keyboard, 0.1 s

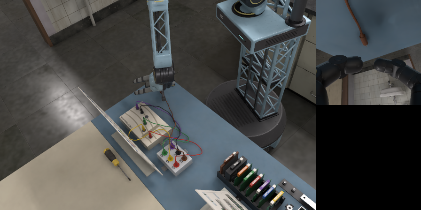R -141 1098 1042, -18 82 54, -98 -14 -11, 16, tips 0 -21 158, 30 122 159, 0 19 160, -30 124 157. Base. Camera 1157, -10 77 63, 99 13 0

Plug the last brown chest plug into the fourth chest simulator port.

> f6
